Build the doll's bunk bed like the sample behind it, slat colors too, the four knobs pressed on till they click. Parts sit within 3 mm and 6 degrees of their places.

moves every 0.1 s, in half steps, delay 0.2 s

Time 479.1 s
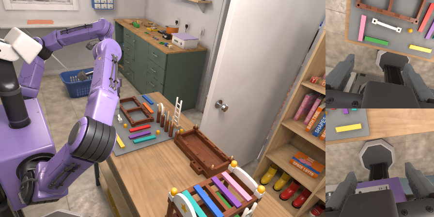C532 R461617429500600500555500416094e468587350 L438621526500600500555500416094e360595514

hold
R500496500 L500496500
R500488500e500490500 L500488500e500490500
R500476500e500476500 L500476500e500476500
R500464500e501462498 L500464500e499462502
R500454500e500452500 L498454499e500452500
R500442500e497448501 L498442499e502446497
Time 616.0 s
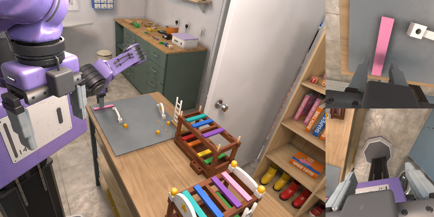C532 R459566331500600500450500414094e391536289 L422689544500600500549500413040e478587501

L500528500
L500514500
hold
L500500500500500500472
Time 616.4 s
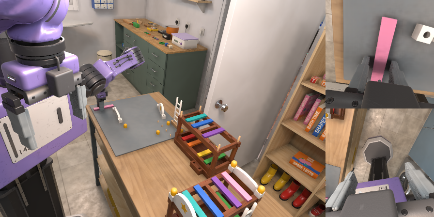C532 R459566331500600500450500414094e391536289 L422696544500600500549500413040e476592502

hold
hold
hold
hold
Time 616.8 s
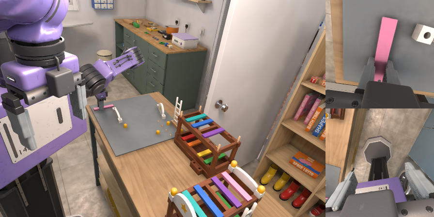C532 R459566331500600500450500414094e391536289 L422696544501600500549500413021e476592502

hold
L500492500
L501482498
L513464489
L532452477
L559442458
L579442444
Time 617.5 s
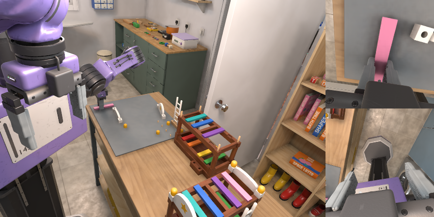C532 R459566331500600500450500414094e391536289 L422693543500600500549500413021e477590502

L595444432
L599448428
L600452427
L600456427
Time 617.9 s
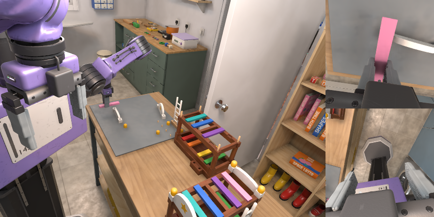C532 R459566331500600500449500414094e391536289 L435683535500600501549501413021e484574494

L601458425
L601460422
L602460420498498499500
L599462421
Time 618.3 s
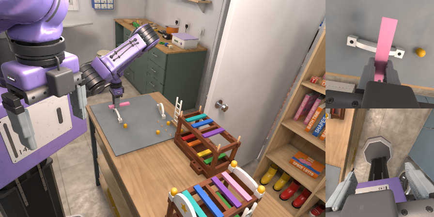C532 R459566331500600500450500414094e391536289 L453675522500600501549501413021e491559478

L598462418
L595462416e511462381
L594462414e505468376
L592464413e496476375
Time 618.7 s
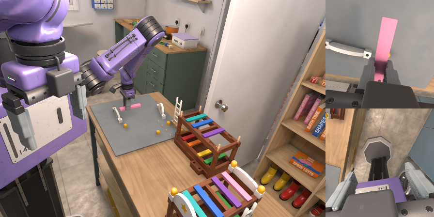C532 R459566331500600500449500414094e391536289 L470668508500600501550501413021e495549459

L593466411
L592466410
L589466406
L587466405e464494391
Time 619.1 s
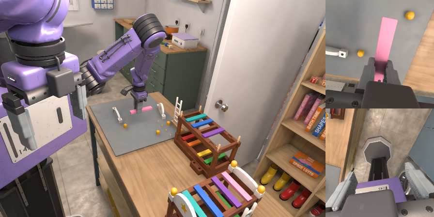C532 R459566331500600500450500414094e391536289 L487662492500600501550501413021e494544436

L587466405e461500396
L587466402e457504406
L586468400e455504418
L586470400e456504433
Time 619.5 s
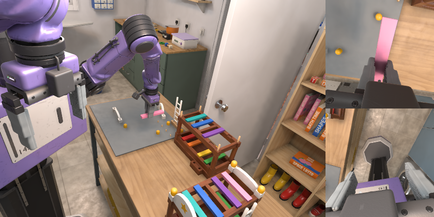C532 R459566331500600500449500414094e391536289 L502656476500600501550501413021e488542416

L585470401497500501500e459492463
L588472403e464480491
L594472406e475472515
L598472411e489478523
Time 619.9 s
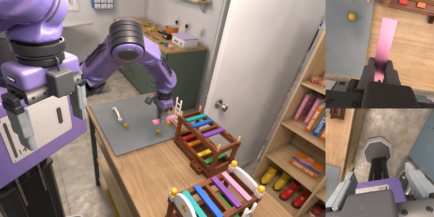C532 R459566331500600500450500414094e391536289 L517651458500600501550501413021e480543403

L604474420e509496517
L609476427498498499500e526516503
L617482441e544532500
L623486456e556540507
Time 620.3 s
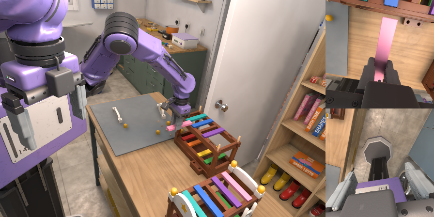C532 R459566331500600500450500414094e391536289 L533646442499600501550501414021e477540405

L628494475
L632500489
L630512504
L620524512
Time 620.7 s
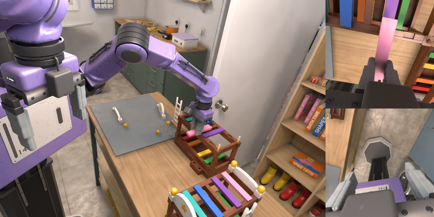C532 R459566330500600500449500414094e391536289 L554643433499600500551501414021e487547406

L590534513
L557538510
L525528505
hold
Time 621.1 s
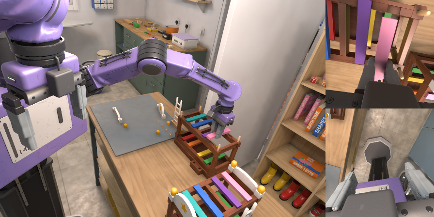C532 R459566331500600500450500414094e391536289 L575646434499600500551501414021e501559415

hold
hold
hold
L502508501
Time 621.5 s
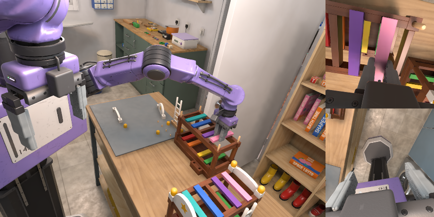C532 R459566331500600500450500414094e391536289 L579650434500600500551500414021e503563416

L500516500501500498500
L500520500
L500516500
L500512500
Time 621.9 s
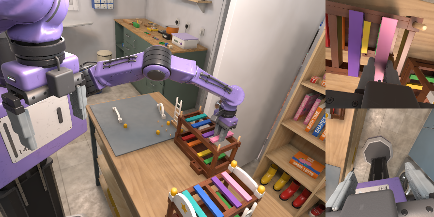C532 R459566331500600500450500414094e391536289 L579651434500600500551500414021e504563416

L500510500
hold
hold
hold
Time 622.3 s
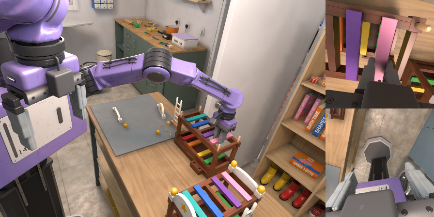C532 R459566331500600500450500414094e391536289 L579654434501600500551500414021e504564416

L500500500500500500510
hold
hold
hold
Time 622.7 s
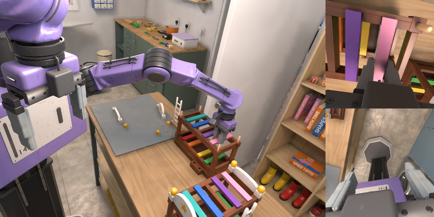C532 R459566331500600500450500414094e391536289 L579654434501600500551500414031e504564416

L500498500
L498484499e495496493
L496466502500498500500
L491444516500490500500
L480430535500482500500
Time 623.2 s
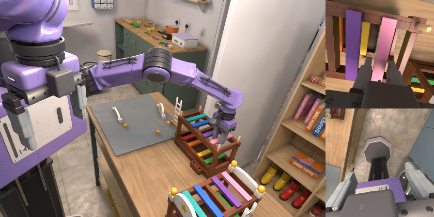C532 R459566331500600500450500414094e391536289 L579653434501600500551500414031e504564416

L465434565500474500500
L448450590499470502507
L437470609499466502500e480458523
L434486614499466502500
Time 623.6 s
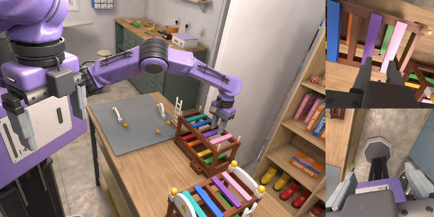C532 R459566330500600500449500414094e391536289 L575642441501600500560500420031e501557417

L433496616500466500500
L430504612500466500500
L427508610502466501500
L425512609502466501500e499490534
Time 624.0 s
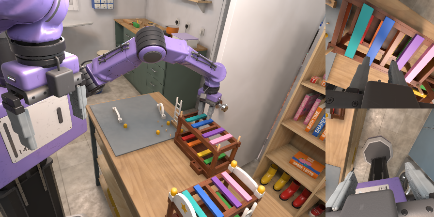C532 R459566331500600500450500414094e391536289 L563639462501600500576499435038e497550422

L423514608502466501500e501494535
L420518606500466500500e503496539
L417520602500466500500
L416522601500466500500
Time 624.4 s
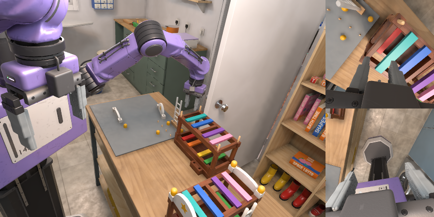C532 R459566331500600500450500414094e391536289 L550641481501600500588500452038e497547428

L417526600502466501500
L417528600501466503500
L421534600501466503500e509516563
L426538603502466501500e513524570
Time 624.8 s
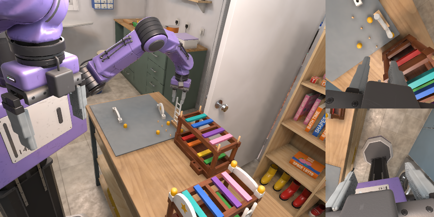C532 R459566331500600500449500414094e391536289 L535645499501600500596499472038e497546437

L438544607502466501500e515536578
L450550610500466500500e512546588
L466560610500466500500
L483570608500466500500
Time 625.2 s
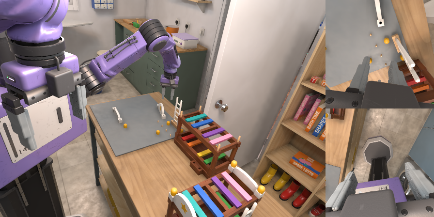C532 R459566331500600500449500414094e391536289 L523652518500600500600500493038e499550450

L497584597503466499500
L504592581503468499500
L506586554503474499500
L506566529501480498500
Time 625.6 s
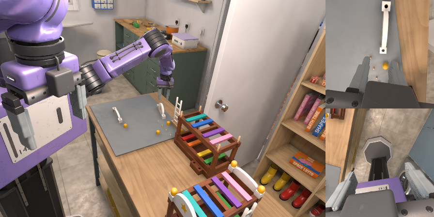C532 R459566331500600500450500414094e391536289 L519665537499600499599501514038e500562468

L504538509
hold
hold
L501498498
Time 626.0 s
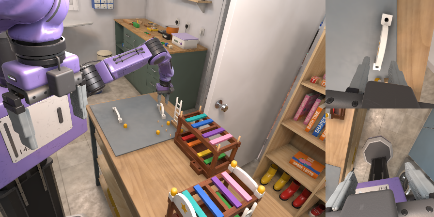C532 R459566331500600500450500414094e391536289 L520677542500600500597500525038e500573476

hold
hold
hold
L500510500
L500524500
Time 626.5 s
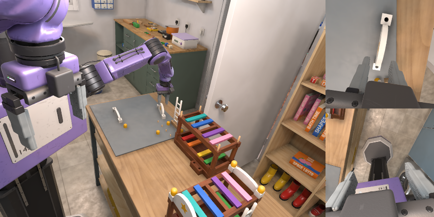C532 R459566331500600500450500414094e391536289 L520677542500600500597500525038e500573476

L500540500
L500548500
L500546500
L500538500
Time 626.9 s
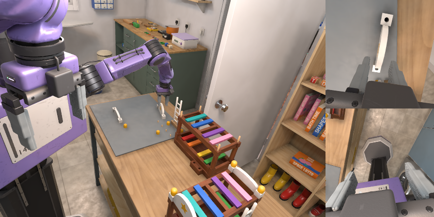C532 R459566331500600500450500414094e391536289 L520680542500600500597500524038e500575478

L500522500
hold
hold
L500500500500500500470
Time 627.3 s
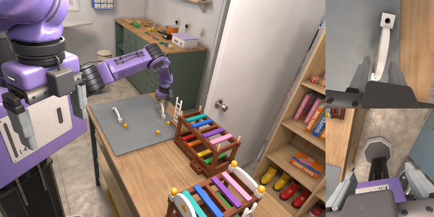C532 R459566331500600500450500414094e391536289 L520687542500600500597500524038e499580480

hold
L500500500
hold
hold
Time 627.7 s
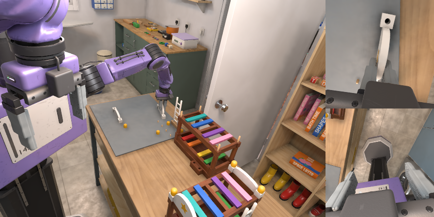C532 R459566331500600500449500414094e391536289 L520687542500600500597500524015e499580480

hold
L498492499
L498482499
L501458498500510500500
L502436497500520500500e506462473
L504408493500532500500
L504390489502540501500
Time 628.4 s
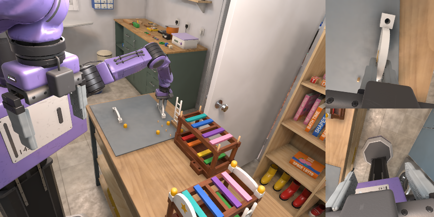C532 R459566331500600500450500414094e391536289 L520685542500600500597500524015e499578479

L509378480500544500500
L514376471500546500500
L519380460499546502500
L525388450499546502500
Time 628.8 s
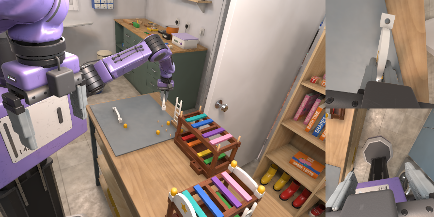C532 R459566331500600500449500414094e391536289 L521667540500600501600500501015e500567472

L534398434499546502500
L541410422499548502500e489446427
L548424410500548500500e491454423
L553440401500548500500
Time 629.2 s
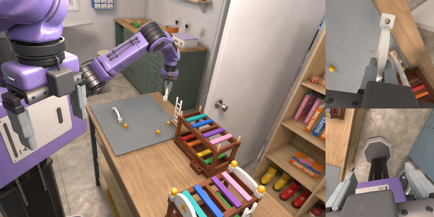C532 R459566331500600500450500414094e391536289 L525647532500600500596500474015e497554462

L555454393500546500500
L556466391499546502500
L557474390499546502500
L558480388499546502500e492486438
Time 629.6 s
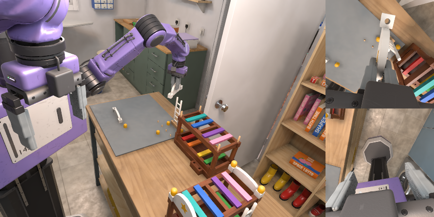C532 R459566331500600500450500414094e391536289 L534635515501600501585500447015e495546449

L558484388500546500500e493492440
L555490393498544499500e494496446
L543502414498536499500
L530512441498526499500
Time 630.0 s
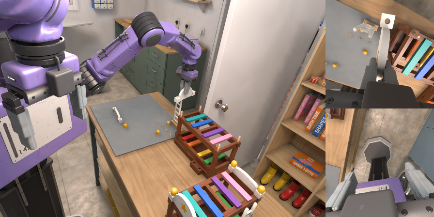C532 R459566331500600500449500414094e391536289 L544631496500600501566501425015e494543437

L514514471500514500500
hold
hold
L500498500
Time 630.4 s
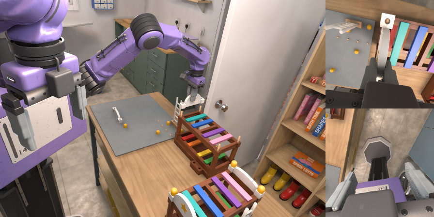C532 R459566330500600500449500414094e391536289 L551632483500600500552500414015e493543432

hold
L500500500
L500512500497500501500
L502526501
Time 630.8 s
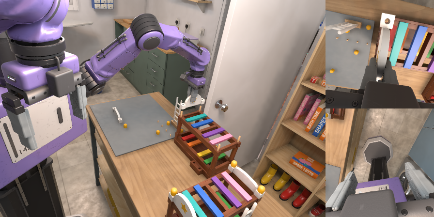C532 R459566331500600500450500414094e391536289 L551632483500600500551500414015e493543431

L502528501
L500524500
L500520500
L498522499
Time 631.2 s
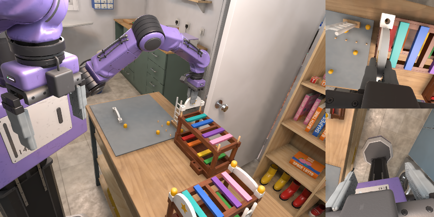C532 R459566331500600500450500414094e391536289 L551635483500600499551499414015e495545433

L498532499
L500538500
L500534500
L500522500
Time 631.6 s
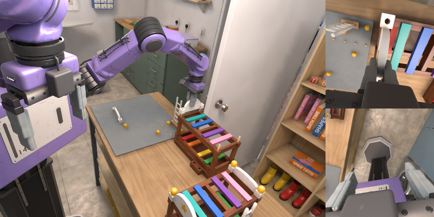C532 R459566331500600500450500414094e391536289 L551640483500600499551499414015e496546433

hold
L498502499
L500500500
hold
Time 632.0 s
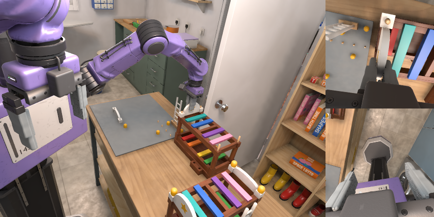C532 R459566331500600500450500414094e391536289 L551644483500600499551499414015e498548434

hold
L500500500500500500510
hold
hold
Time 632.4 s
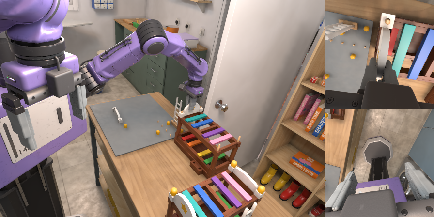C532 R459566331500600500450500414094e391536289 L551644483500600499551499414020e498548434

L500500500
L500496500
L500486500
L500468500
L500448500
L486440504500494500500e478476490
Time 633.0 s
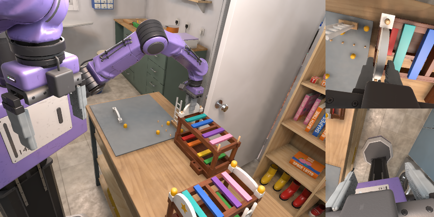C532 R459566331500600500450500414094e391536289 L551644483500600499551499414025e497548434

L464448514500484500500e475474488
L434472526500470500500e473474487
L406498538500462500500e473476494
L388522546500456500513e478480499
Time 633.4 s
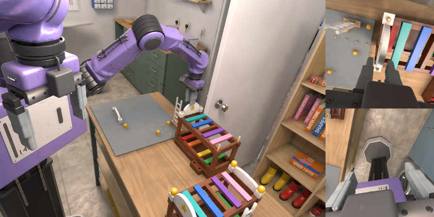C532 R459566331500600500449500414094e391536289 L549635484500600499554499416025e494543432

L380536548499454502500e485486505
L380542548499452502500
L382546547501452503500
L384548548502452501500
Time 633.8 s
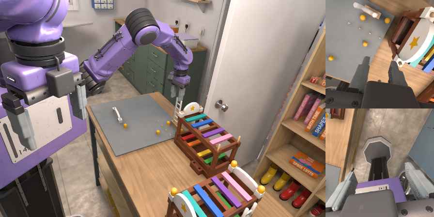C532 R459566331500600500450500414094e391536289 L531637491501600499573499432038e489540432

L385550547502454501500e506502538
L383552546502454501500e508506546
L383554546502452501500e509510556
L385556547502452501500e504512569
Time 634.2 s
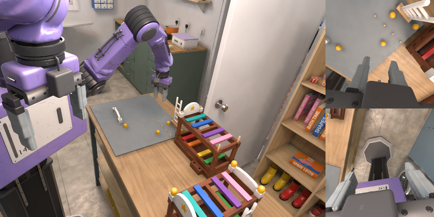C532 R459566331500600500449500414094e391536289 L510645500501600499590499456038e489539437

L386556545499454502500e502516580
L388558546499454502500e498520587
L388558546502454501500e494526594
L389562544502452501500e489532598
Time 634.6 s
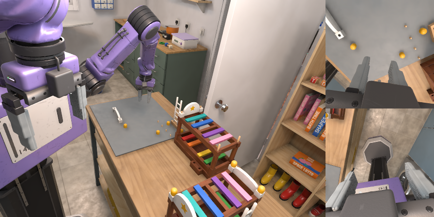C532 R459566331500600500450500414094e391536289 L490655508501600499599499484038e490540449

L390564542502452501500
L394570540502452501500e488556600
L400576541502454501500e495572596
L417574535502460501500e505580579
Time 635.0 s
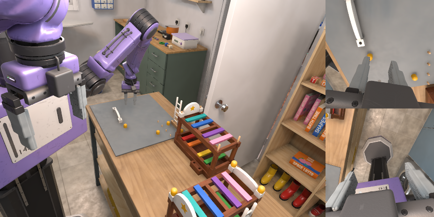C532 R459566331500600500450500414094e391536289 L470666516500600499599500514038e488546467

L444566525502468501500e504570560
L471546513502480501500e503546534
L490524506
hold
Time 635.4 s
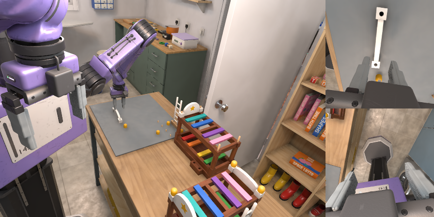C532 R459566331500600500449500414094e391536289 L454679522500600500592500539038e488559482

hold
hold
hold
L500512500
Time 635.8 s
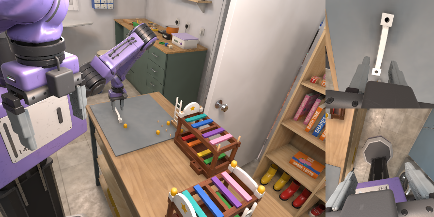C532 R459566331500600500449500414094e391536289 L453682523500600500591500542038e488561484

L500524500
L500540500
L500548500
L500546500
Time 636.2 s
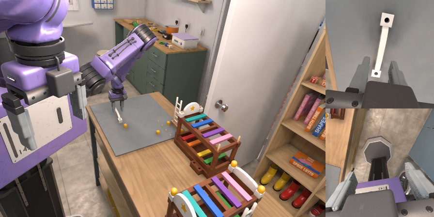C532 R459566331500600500450500414094e391536289 L453685523500600500591500542038e488562485

L500538500e500530516
L500522500
hold
hold
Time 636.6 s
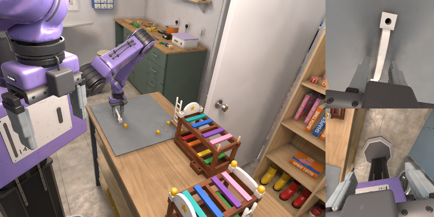C532 R459566331500600500450500414094e391536289 L453692523500600500591500542038e486568489

L500500500501500498468
hold
L500500500
hold
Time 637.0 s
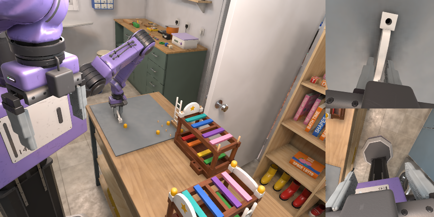C532 R459566331500600500450500414094e391536289 L453693523500600500591500542011e487569490

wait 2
L500492500
L501480498
L505458496500506500500
L513436489500512500500
